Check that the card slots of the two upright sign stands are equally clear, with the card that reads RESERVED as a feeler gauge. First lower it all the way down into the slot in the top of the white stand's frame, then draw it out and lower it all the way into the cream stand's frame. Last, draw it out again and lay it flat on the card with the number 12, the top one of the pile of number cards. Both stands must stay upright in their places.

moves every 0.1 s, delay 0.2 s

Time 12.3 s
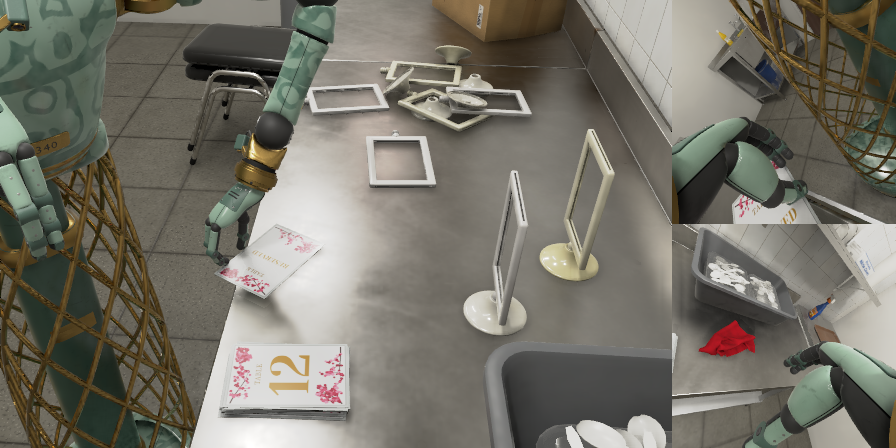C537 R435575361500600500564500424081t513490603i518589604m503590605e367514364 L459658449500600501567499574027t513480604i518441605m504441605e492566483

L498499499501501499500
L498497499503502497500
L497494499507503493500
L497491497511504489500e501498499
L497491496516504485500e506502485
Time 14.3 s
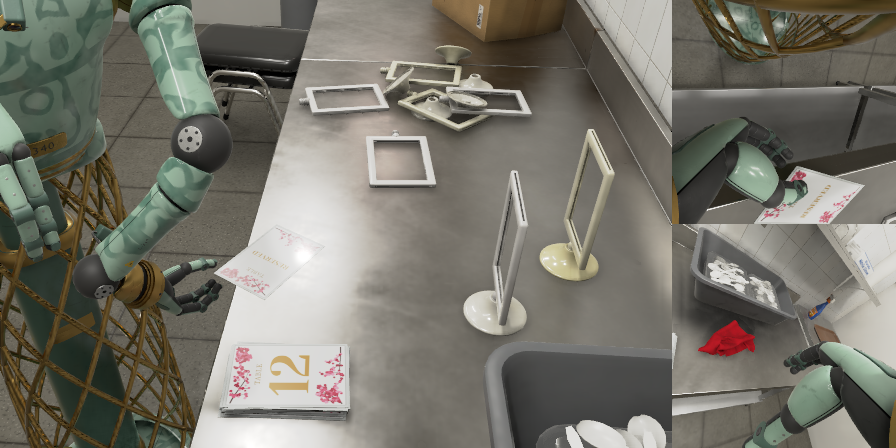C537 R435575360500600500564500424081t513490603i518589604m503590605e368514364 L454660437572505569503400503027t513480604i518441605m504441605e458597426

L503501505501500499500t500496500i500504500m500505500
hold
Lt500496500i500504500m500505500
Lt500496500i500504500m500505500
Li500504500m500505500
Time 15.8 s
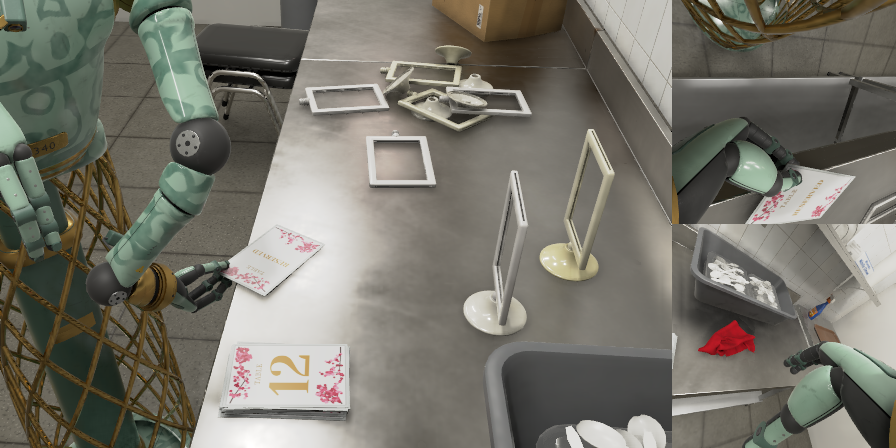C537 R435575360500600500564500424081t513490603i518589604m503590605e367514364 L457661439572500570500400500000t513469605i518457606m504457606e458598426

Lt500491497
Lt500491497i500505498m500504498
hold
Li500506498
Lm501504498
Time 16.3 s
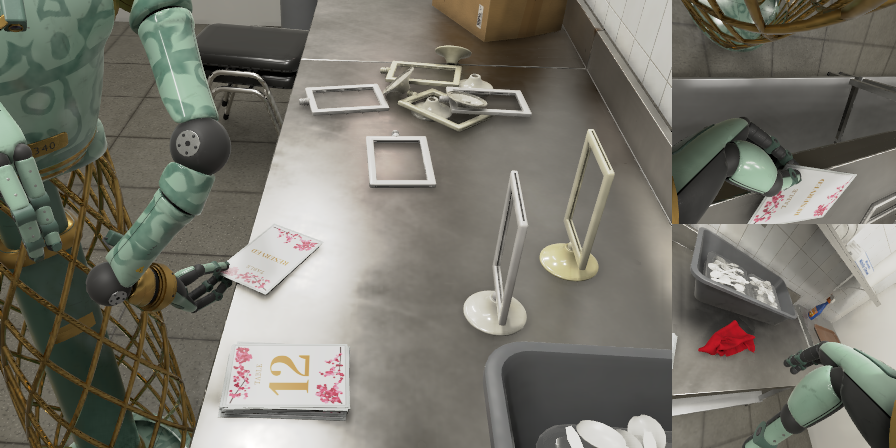C537 R435575360500600500564500424081t513490603i518589604m503590605e367514364 L457661439572500570500400500000t513468604i518458605m503458605e458598426

hold
hold
hold
hold
hold
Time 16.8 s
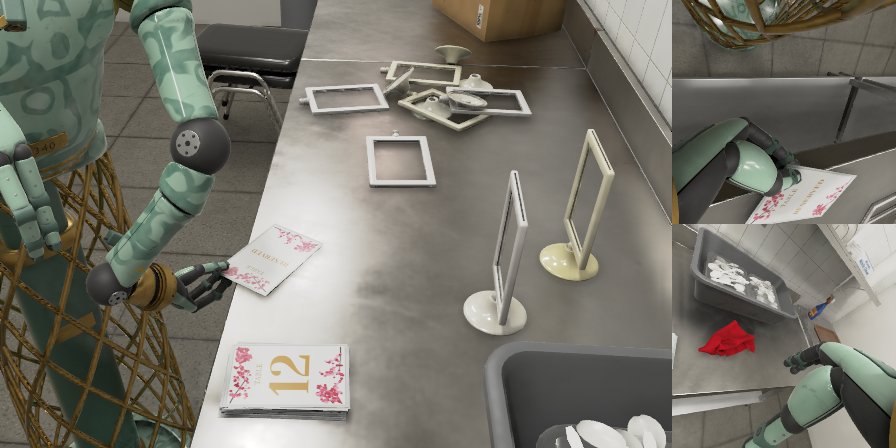C537 R435575360500600500564500424081t513490603i518589604m503590605e367514364 L457661439572500570500400500000t513468604i518458605m504458605e458598426

L501500502
L501500503
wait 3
L500495501
L501487501
L502476501499499499500
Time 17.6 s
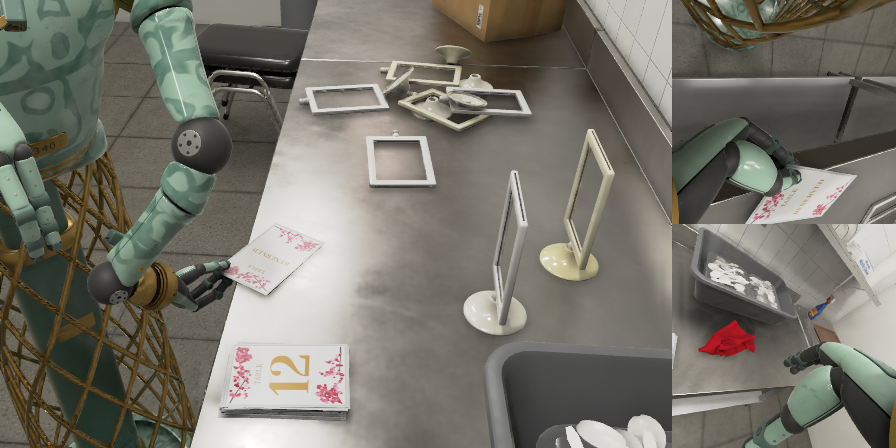C537 R435575360500600500564500424081t513490603i518589604m503590605e367514364 L457661440572500570500400500000t513468604i518458605m504458605e459597426

L504466500497498499500e519473487
L510459498494496497500e522459482
L516456496491493494500e526453487
L524456494487489492500e530451497
L530457492483486491500e530445504
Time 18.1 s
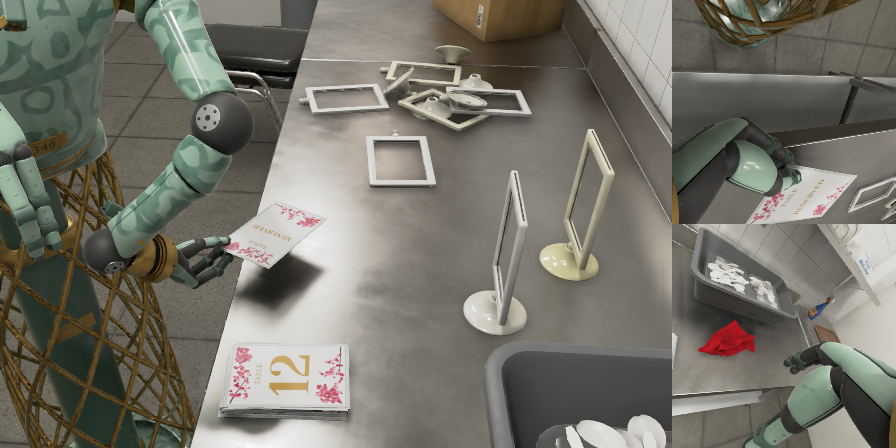C537 R435575360500600500564500424081t513490603i518589604m503590605e367514364 L460644439569503572497400507000t513468604i518458605m504458605e470580420

L534459491481484490500
L535459491480483489500
L535459491479483488500
L536459491479484488500e519459535
L536459491479484488500e515465539
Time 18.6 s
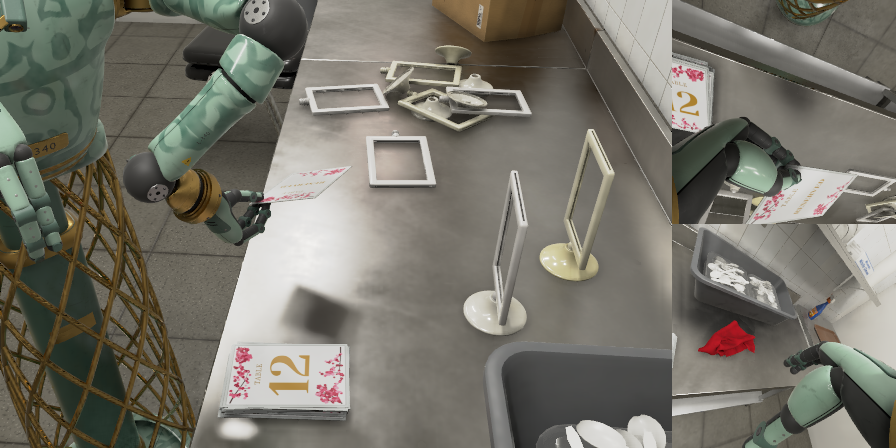C537 R435575360500600500564500424081t513490603i518589604m503590605e367514364 L477622434548521585475410537000t513468604i518458605m504458605e485552429

L535459491479483488500e510469539
L535459491479484489500e505474537
L535458491479484489500e502479534
L535458492479484488500e500484530
L534459492479484488500e498487525
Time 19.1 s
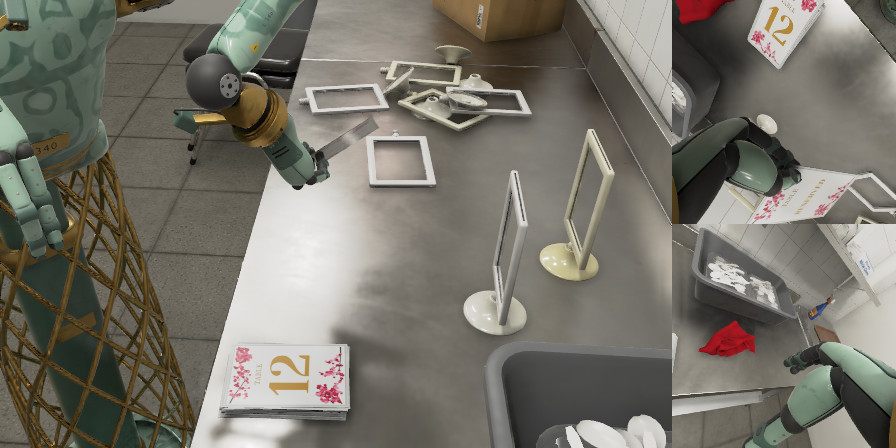C537 R435575361500600500564500424081t513490603i518589604m503590605e367514365 L494602429530546584448434555000t513468604i518458605m504458605e491538447

L534459492479484488500e497491519
L534459492480484489500e497493514
L533461491480484489500e497494508
L533463490480484488500
L534470488480485489500
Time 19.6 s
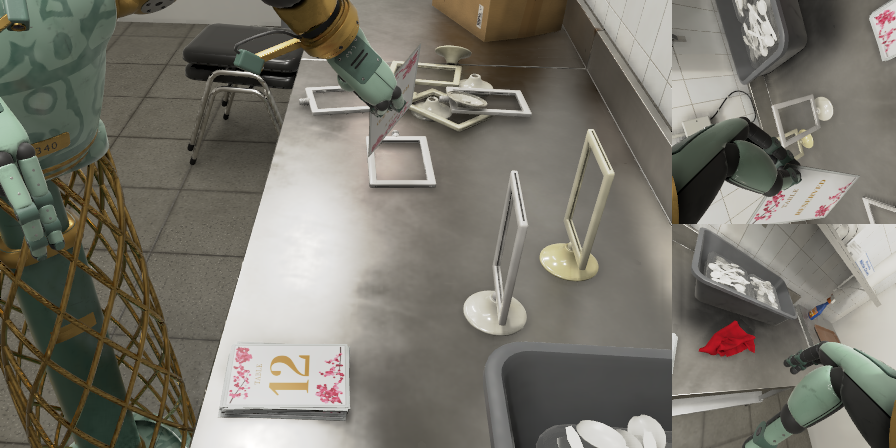C537 R435575361500600500564500424081t513490603i518589604m503590605e367514364 L515579423517575565419474552000t513468604i518458605m504458605e490530462

L536478484481486489500
L537488480482486490500
L538497478484488491500
L539503478487490492500t501491497i499504498m500505498
L537506481489492493500
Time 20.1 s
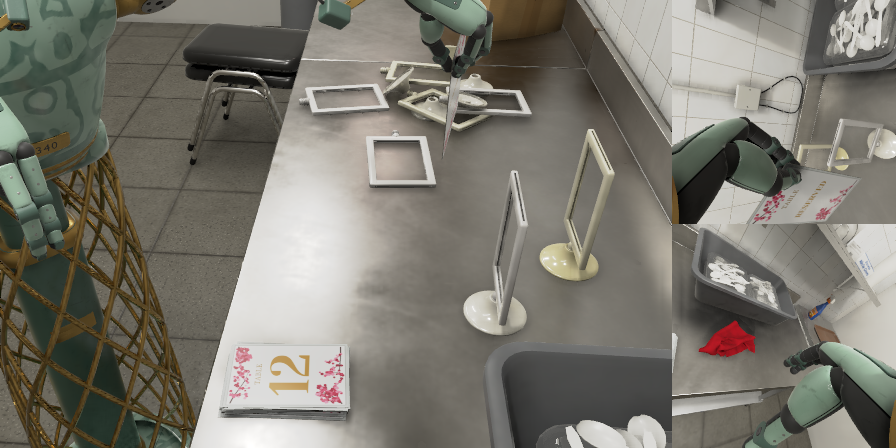C537 R435575361500600500564500424081t513490603i518589604m503590605e367514364 L535567413516591539405504530000t513468604i518458605m504459605e489530456

L532507487493496495500
L526507492496498497500
L517505496
L508503498
L501502499
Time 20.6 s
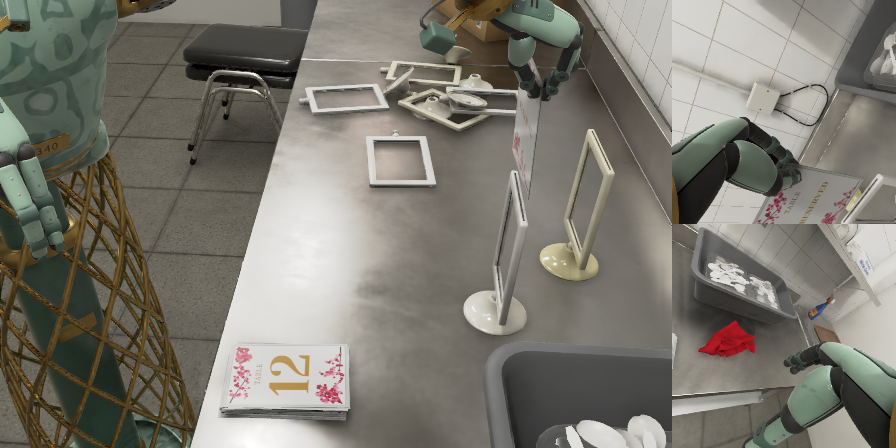C537 R435575360500600500564500424081t513490603i518589604m503590605e367514365 L554570405519594527403515517000t513467604i518458605m504459605e488536442

L498501501
hold
L496501502500500499500
hold
hold
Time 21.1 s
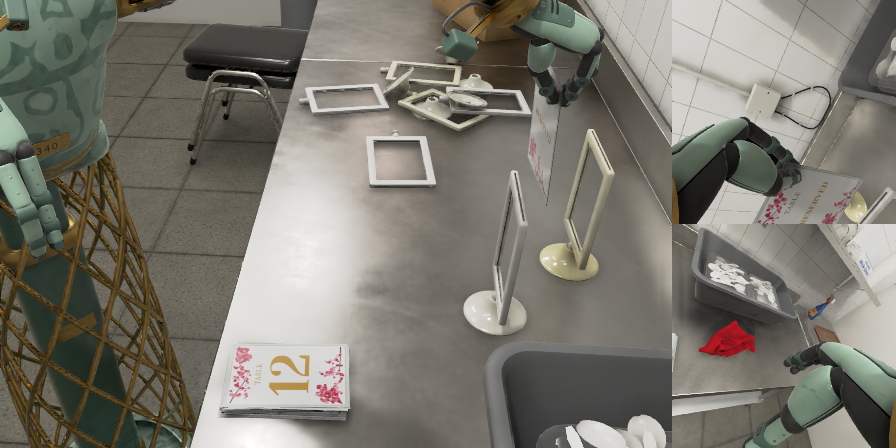C537 R435575361500600500564500424081t513490603i518589604m503590605e367514365 L556570404520594527403516517000t513467604i518458605m504459605e488538440

L496500501
hold
L496501501500501501500
L495503501501502502500
L494505501502504503500
L494508501503506505500
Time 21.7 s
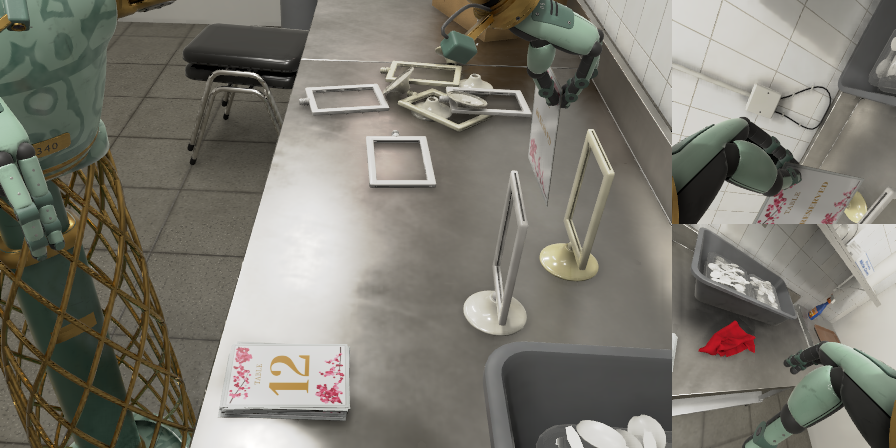C537 R435575361500600500564500424081t513490603i518589604m503590605e367514365 L556571404520594527403516518000t513467604i518458605m504459605e488538440

L494509501503506506500
L494506501502504505500
L494504501501502503500
hold
hold
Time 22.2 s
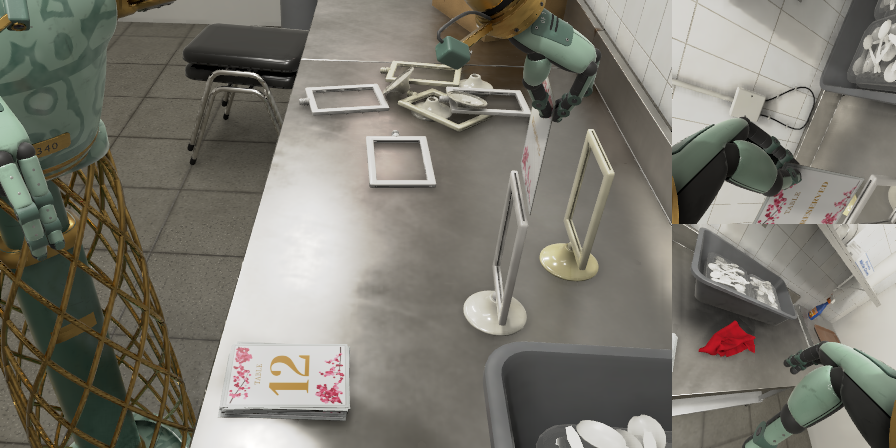C537 R435575361500600500564500424081t513490603i518589604m503590605e367514365 L555575404514594530404505527000t513467604i518458605m504459605e488540439

hold
hold
hold
L495500504
L494500504
hold
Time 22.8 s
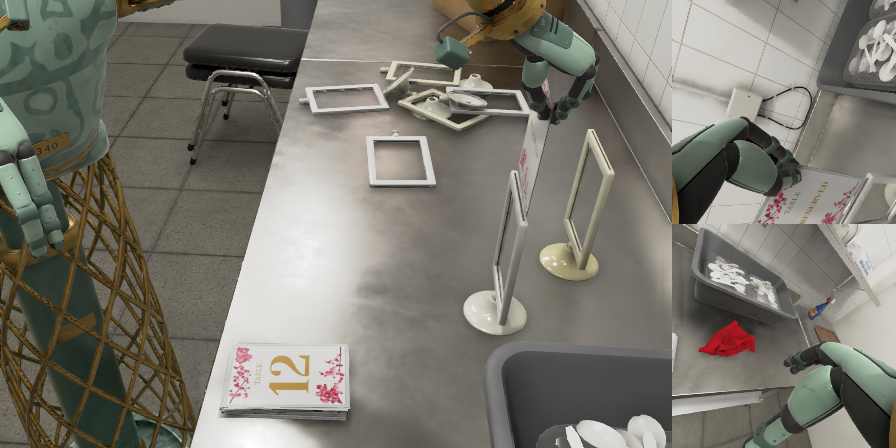C537 R435575361500600500564500424081t513490603i518589604m503590605e367514365 L555575404513594530404505527000t513467604i518458605m504459605e488540439

L495500502
hold
hold
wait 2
L496502502t499491497i500504499m500504497
L496504502
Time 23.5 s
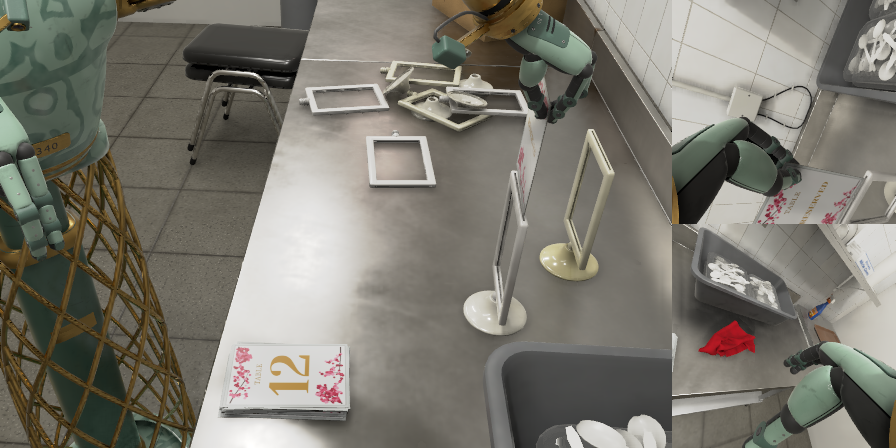C537 R435575360500600500564500424081t513490603i518589604m503590605e367514365 L554575404514594530404505527000t513467604i518458605m504459605e489539440

L496506502
L496506502
hold
hold
hold
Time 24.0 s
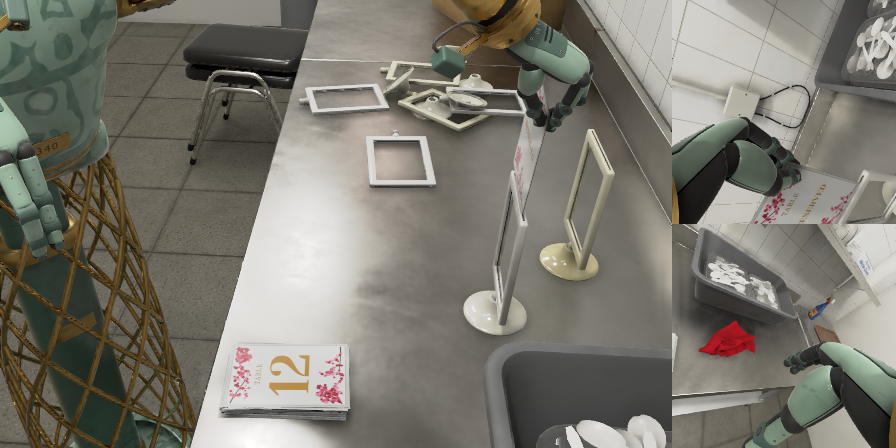C537 R435575361500600500564500424081t513490603i518589604m503590605e367514365 L554577404513594530404505527000t513467604i518457606m503459605e489540441

hold
L496500501499501500500
L496500501497501500500
L496499502495502500500
L497500502493502501500i499506498e505505510
L497501504493501501500
L497503507495500501500
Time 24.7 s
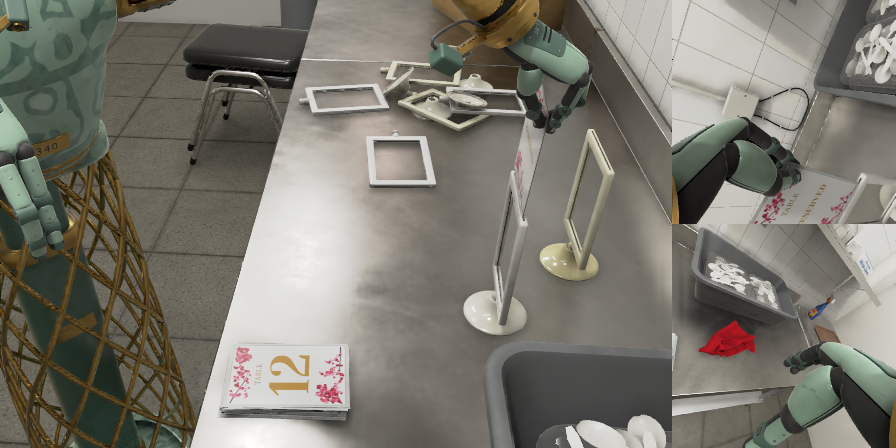C537 R435575360500600500564500424081t513490603i518589604m503590605e367514365 L554577404514596525405506530000t513467604i518457606m503459605e491540446

L497505507496500500500
L497508506496500500500
L497512505497500500500
L497516504498500500500
L497519502
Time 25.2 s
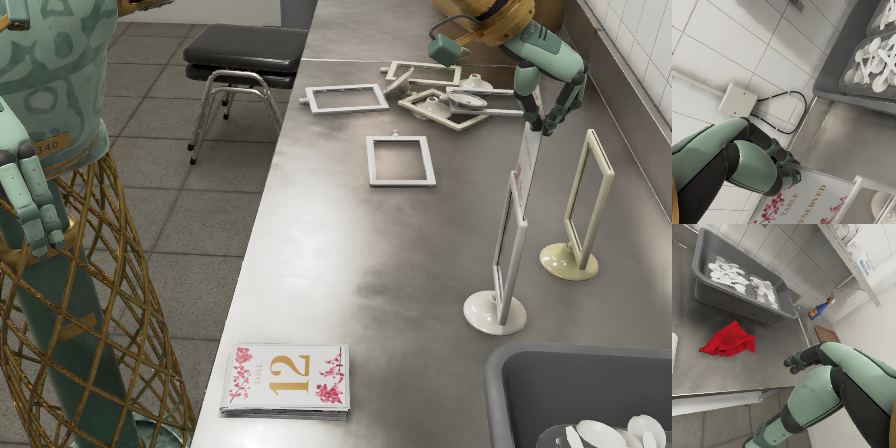C537 R435575361500600500564500424081t513490603i518589604m503590605e367514364 L554581406512598515405508529000t513467604i518458606m503459605e493541453

L497521501
L497517501
L497511501
hold
hold
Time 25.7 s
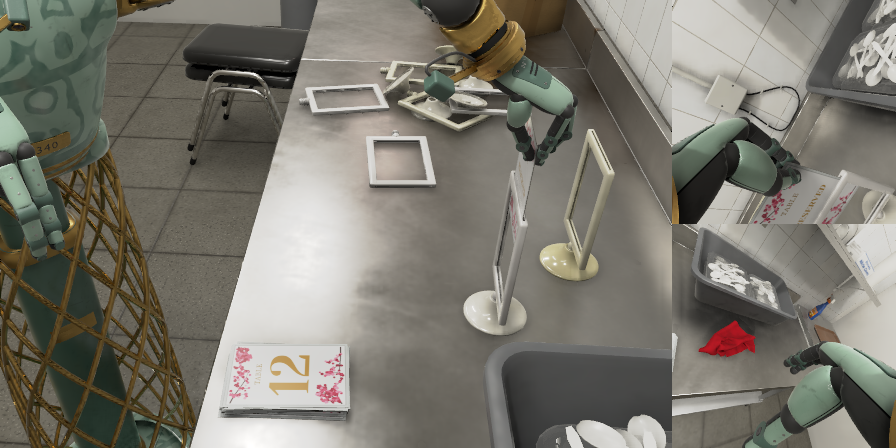C537 R435575360500600500564500424081t513490603i518589604m503590605e367514364 L554591407512598514405508529000t513467604i518458606m503459605e494544454

L497499501
hold
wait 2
L496499500
L495499500
hold
